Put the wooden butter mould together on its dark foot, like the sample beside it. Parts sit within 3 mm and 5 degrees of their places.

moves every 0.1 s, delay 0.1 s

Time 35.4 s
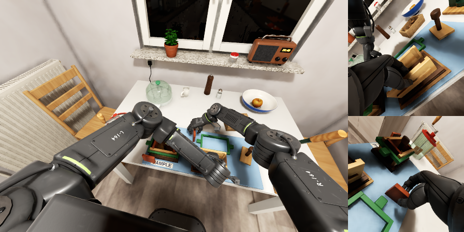C548 R529655355499600500400499508024t513521605i520557605m505557605r492534556l482533550e569582290 L543652306503600499474500404008t513470605i518450605m503450605r492466556l482467550e474577313

hold
L499500499500500500500
hold
hold
Rt501510500i498493500m498492500
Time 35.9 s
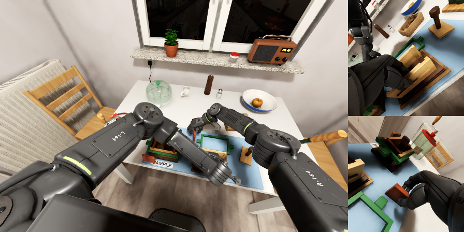C548 R529655355499600500400499508024t513521605i520557605m505557605r492534556l482533550e569582290 L544652306500600499474499404008t513470605i518450605m503450605r492466556l482467550e475577313

hold
Ri498493500m499493500
hold
Rt500504499i500496500m500497500
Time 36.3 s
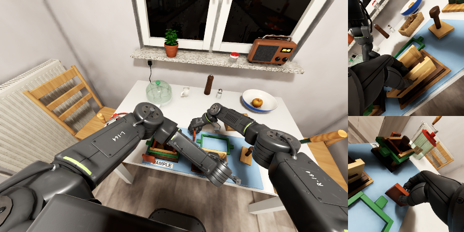C548 R529655355499600500400499508010t514529605i518551606m503551605r492534556l482533550e569582290 L544652306500600499474499404008t513470605i518450605m503450605r492466556l482467550e475577313

Rt499506498i500494499m500496499
Rt499508498i500493499m500495499
Rt499509497i499492497m500495498
Rt500511496
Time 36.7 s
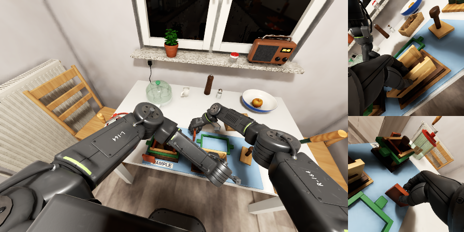C548 R529655355499600500400499508008t513528605i518549606m503549606r492534556l482533550e569582290 L544652306500600499474499404008t513470605i518450605m503450605r492466556l482467550e475577313

Rt500514495i499496498
hold
hold
hold
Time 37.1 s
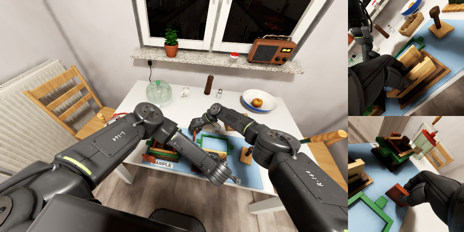C548 R529655355499600500400499508007t513529605i517550606m503549606r492534556l482533550e569582290 L544652306500600499474499404008t513470605i518450605m503450605r492466556l482467550e475577313

L499499499t499499500i500501500m501500500
R499497498 L499498499m500501500
R499487499 L499497499t500500499i500499500m499500500
R500473498 L499497500t500500499m499499500
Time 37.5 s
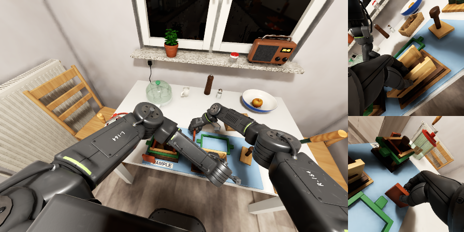C548 R529655355499600500400499508007t513530604i517550606m503549606r492534556l482533550e569582290 L544652306500600499474499404010t513472605i518449606m503450605r492466556l482467550e475577313

R503453495 L499496499t500501500i500498500m500498500
R509441487500501501500e545465494 L499494499t500502500i500498500m500497500e501492503
R520441473500502503500e560464483 L497486499500501500500t500503500i500497500m500497500e500483506
R531453458500503506500e568471468 L493477500500504500500t500504500i500499500m501499500e495475510
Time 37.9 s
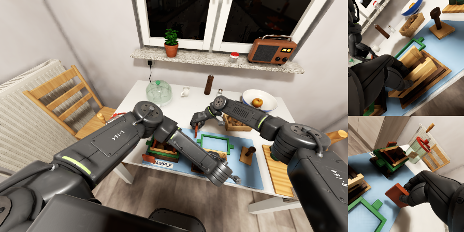C548 R531639353499600501400499509007t513530604i517550606m503549606r492534556l482533550e580574289 L544651305500600499474499404014t513473605i518447605m502447605r492466556l482467550e475576313

R540469446500503507500 L481470504500511500500i501499500m502499500e478469516
R544483439500504508500 L468469508500519500500t500501500e460463520
R545492437500504508500 L454476512501526500500m502499500e444463520
R545496437500504508500 L447483513501530500500i501500500e434465516
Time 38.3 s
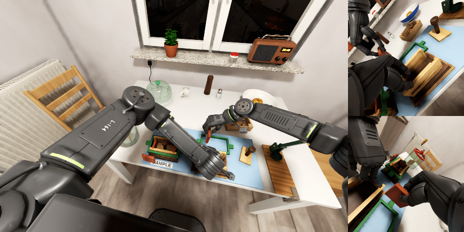C548 R542629338492600502401492512007t513530604i517550606m503549606r492534556l482533550e603566275 L538642307500600499463499407018t513476605i519446605m504446605r492466556l482467550e468566319

R542501441500504507500 L444489513500532500500e429466510
R538506447500503506500 L444491513500532500500
R527515461500502505500 L445492512500531501500e425475496
R517519476 L447492512500529501500e425483489
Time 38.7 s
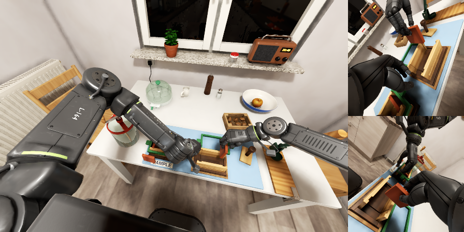C548 R559629316483598505403483518007t513530604i517550606m503549606r492534556l482533550e619565252 L518637313500600500428500431018t513476605i520446605m505445605r492466556l482467550e445554323

R508516488 L457493510500524500500e439490486
L468496507500518499500e456494487
L482497503e474499491
R500500499 L492498501500505500500
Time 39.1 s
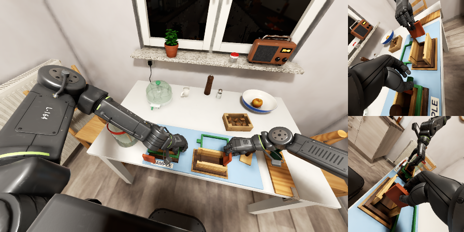C548 R562634311481598504403481518007t513530604i517550606m503549606r492534556l482533550e621567246 L505635316500600500413500451018t513476605i520446605m505445605r492466556l482467550e423550319

hold
hold
hold
hold
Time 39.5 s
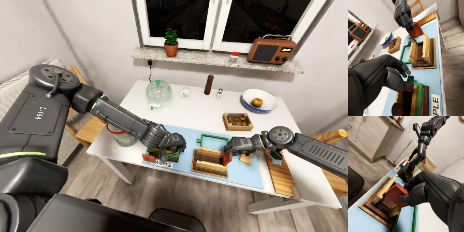C548 R562634311481598504403481518007t513530604i517550606m503549606r492534556l482533550e621567246 L503634317500600500410500455018t513476605i520446605m505445605r492466556l482467550e420549318

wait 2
R499499500 L500500498
R499499500500501500500
hold
R499499499 L499500499
hold
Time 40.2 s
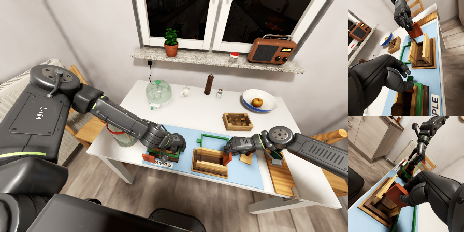C548 R562634312481598504404481519007t513530604i517550606m503549606r492534556l482533550e621567246 L503634317500600500411500455018t513476605i520446605m505445605r492466556l482467550e420549318

hold
R500502499502496503500
R500505498503493506500
R501506498
R501505499502497503500
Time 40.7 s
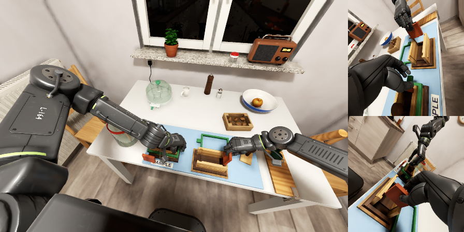C548 R562635311478597505404478515007t513530604i517550606m503549606r492534556l482533550e621568246 L503634317500600500411500455018t513476605i520446605m505445605r492466556l482467550e420549318

R501504498
R502503499500499500500
R501502499499500498500
R498503500499500496500
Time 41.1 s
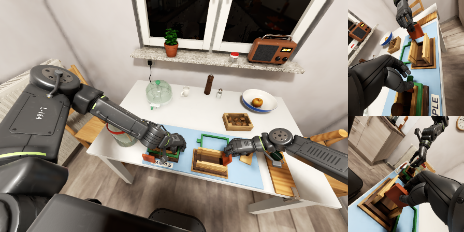C548 R562636311476597506404475512007t513530604i517550606m503549606r492534556l482533550e621570246 L503634317500600500411500455018t513476605i520446605m505445605r492466556l482467550e420549318

R493506500498500491500
R490509501498500487500
R491515501498500486500
R492520501498500489500e492499518
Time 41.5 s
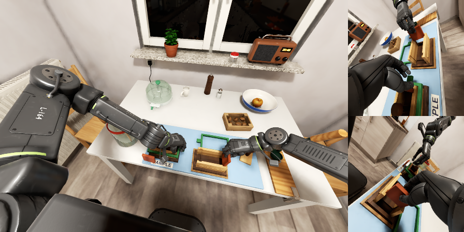C548 R561639311484599503402484512007t513530604i517550606m503549606r492534556l482533550e620569249 L503634317500600500411500455018t513476605i520446605m505445605r492466556l482467550e420549318

R496524499
R498525499500500497500
R499524499
R499520499
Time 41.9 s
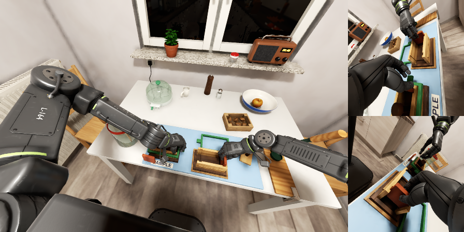C548 R560647312494600501401494512007t513530604i517550606m503549606r492534556l482533550e617571253 L503635317500600500411500455018t513476605i520446605m505445605r492466556l482467550e420549318

R499512499
hold
hold
hold
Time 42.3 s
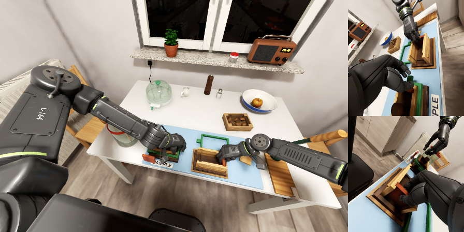C548 R560653312494600502401494512007t513530604i517550606m503549606r492534556l482533550e616574254 L503635317500600500411500455018t513476605i520446605m505445605r492466556l482467550e420549318

Le495508499
Le488518495
Le482530491
Le479539487
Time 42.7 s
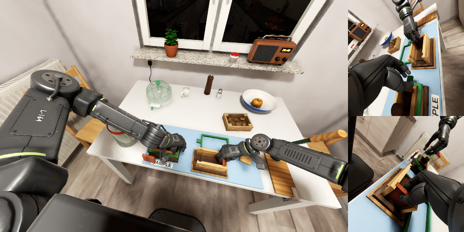C548 R560653312494600502401494512007t513530604i517550606m503549606r492534556l482533550e616574254 L503635316500600500411500455018t513476605i520446605m505445605r492466556l482467550e418552318

L499500500e480541485
Le482542483
Le485540482
Rt499501500i501499500m500500499 Le488540481
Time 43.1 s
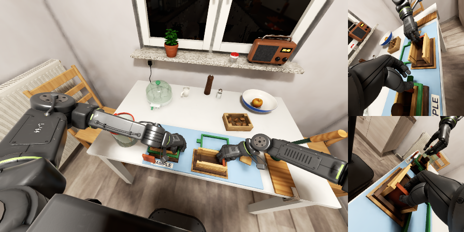C548 R560653312494600502401494512007t513530604i517550606m503549606r492534556l482533550e616574254 L503635317500600500410500455018t513476605i520446605m505445605r492466556l482467550e411565313

Ri500499500m501500500 L495500499500506500500
R499498499t500500499i499500500m500500501 L491501499500515500500
Rt500500499i499501499m500501500 L484502499500528500500
R499497499t500499500i500502500m499502500 L479502499500538500500e489472501
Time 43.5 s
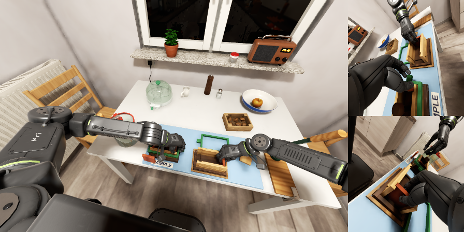C548 R560652312494600502401494512010t513528605i517551606m503550606r492534556l482533550e616574254 L501635316499600499406499465018t513476605i520446605m505445605r492466556l482467550e407574308

R499496499t500498500i500503500m499503499 L474502500500545499500
R499494499t500496500i500505500m499505500 L473502501500548499500
R499487499t500491500i501509500m501509500 L473502501500549499500
R500477500500502500500t500489500i502510500m502510500 L474502500500550499500
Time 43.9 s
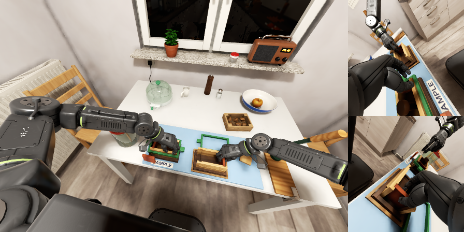C548 R560651312494600502401494512018t512525604i517555606m502554606r492534556l482533550e617573254 L492637317499600500402499518018t513476605i520446605m505445605r492466556l482467550e404565308

R505469505499511500500i502507500 L474502499500551499500
R511466512498522500500i502503500m502504500e510478490 L474502498499552500500
R517477518497533500500e508480492 L473502499500552500500e517499512
R520492522496540500500 L473502499500551501500e520494514
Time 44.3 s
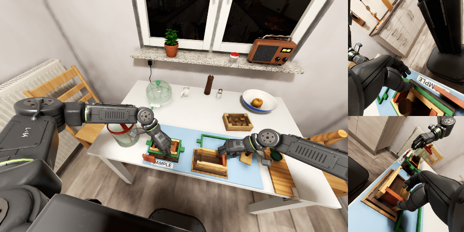C548 R562641314495600501404495528036t512515604i519564606m505563606r492534556l482533550e619568251 L483638317500600500430500572018t513476605i520446605m505445605r492466556l482467550e405566309

R522506524496544501500 L473503499500551501500e523487516
R522512524497545501500 L473503499500551501500e526477518
R523514524497545501500 L472504500500550501500e530472519
R522514524497545502500e497504506 L473505500500547502500e531470517
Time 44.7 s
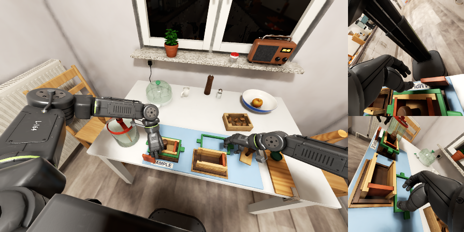C548 R570643323494600499432497573036t512515604i519564606m505564606r492534556l482533550e620563251 L474639317502600500484500599018t513476605i520446605m505445605r492466556l482467550e412562314

R522513524498545502500 L478508500500538502500e529477514
R522514524498545502500e497518498 L484512500500527502500e523488510
R522515524499544502500e493529500 L490510499500515502500e515496505
R521515523500541502500 L495506499501507501500
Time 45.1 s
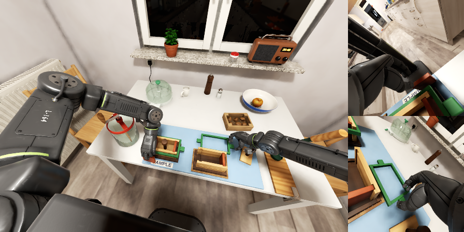C548 R577647331490600499479499598036t512515604i519564606m505564606r492534556l482533550e619566252 L467642317501600500527500596018t513476605i520446605m505445605r492466556l482467550e420554318

R516518517500533502500
R511518511500523501500
R506515505500513500500
hold
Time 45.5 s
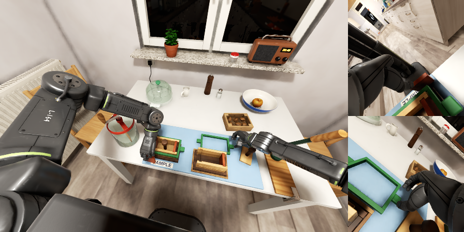C548 R583653337488599502515500599036t512515604i519564606m505564606r492534556l482533550e616575253 L467643317500600500530500595018t513476605i520446605m505445605r492466556l482467550e422554319

hold
hold
hold
L499508499
L498516499
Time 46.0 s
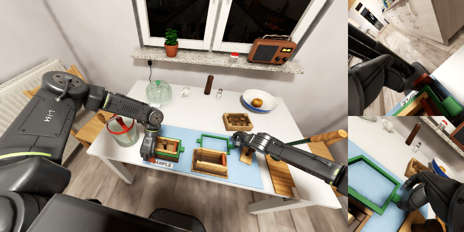C548 R583655337488599502518500598036t512515604i519564606m505564606r492534556l482533550e615577253 L467643317500600500530500595018t513476605i520446605m505445605r492466556l482467550e422554319

L498520498499499500500
L498518499
L499515498
L499512498
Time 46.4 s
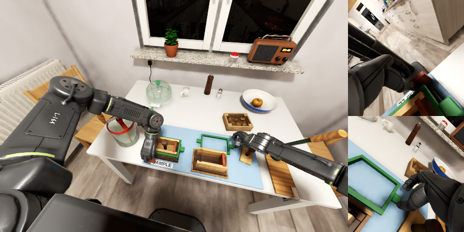C548 R583655337488599502518500598036t512515604i519564606m505564606r492534556l482533550e615577253 L466648316500600499530501596018t513476605i520446605m505445605r492466556l482467550e424558319

L499509498
L499507498
L499505498
hold
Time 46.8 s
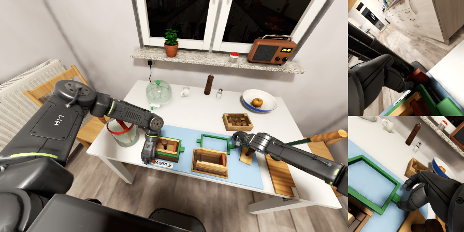C548 R583655337488599502518500598036t512515604i519564606m505564606r492534556l482533550e615577253 L466653316500600499529501596018t513476605i520446605m505445605r492466556l482467550e424560319

hold
hold
L500499499t501494500i498505500m498506500
Lt501493500
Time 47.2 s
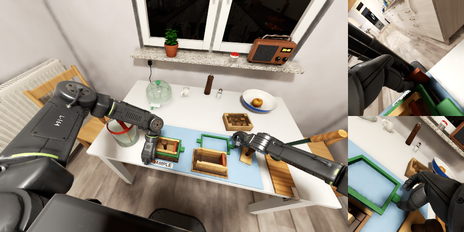C548 R583655337488599502518500598036t512515604i519564606m505564606r492534556l482533550e615577253 L466654316500600499529501596018t513476605i520446605m505445605r492466556l482467550e424561319

hold
Lt500496500i499502500
Lt500494499i499504499m500503499
Lt500492498i499505499m500504499
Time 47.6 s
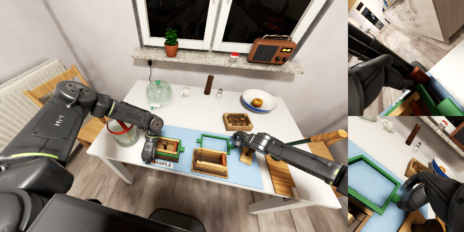C548 R583655337488599502518500598036t512515604i519564606m505564606r492534556l482533550e615577253 L466654316500600499529501596010t513472605i518449606m503450606r492466556l482467550e424561319

Lt500490497i500507498m500505498
Lt500489496i500507497
Lt500488495m501505497
hold
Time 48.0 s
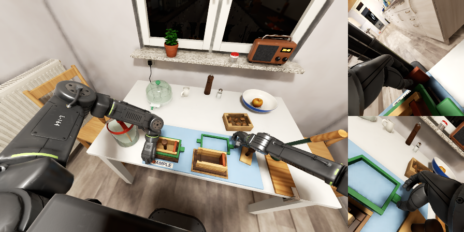C548 R583655337488599502518500598036t512515604i519564606m505564606r492534556l482533550e615577253 L466654316500600499529501596008t513471605i518451606m503451606r492466556l482467550e424561319

hold
hold
L499488499e500491501
L500473499
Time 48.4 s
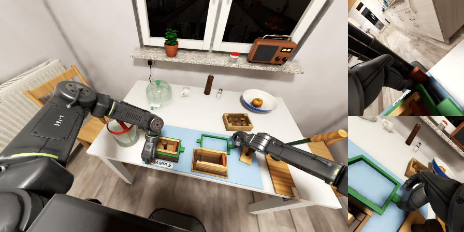C548 R583655337488599502518500598036t512515604i519564606m505564606r492534556l482533550e615577253 L466654316500600499529501596008t513471604i518451605m504451605r492466556l482467550e424561319

L503454500500497500500
Re499500502 L508442500499493500500e488469497
L521444501498485500500e494472498
L533454502497476501500e503483501
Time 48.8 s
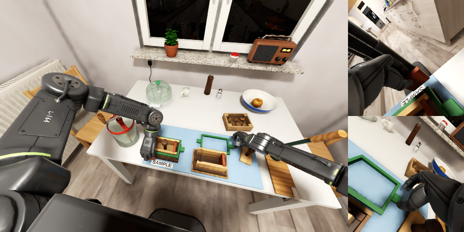C548 R583655337488599502518500598036t512515604i519564606m505564606r492534556l482533550e615577253 L467641316500600500526500597008t513471604i518451605m504451605r492466556l482467550e421553318

L544471502496468501500e511496504
L549484503495464500500e514503505
L551493503495462499500e514507505
L552497503495461498500
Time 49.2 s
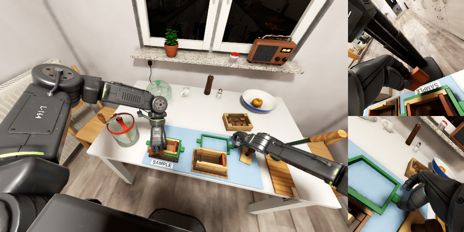C548 R583655337488599502518500598036t512515604i519564606m505564606r492534556l482533550e615577253 L481628317500600496493504600008t513471604i518451605m504451605r492466556l482467550e423549319

L552498504496461497500e507515502
L552498503496461496500e507516502
L552498503497461496500
L552497503497461496500
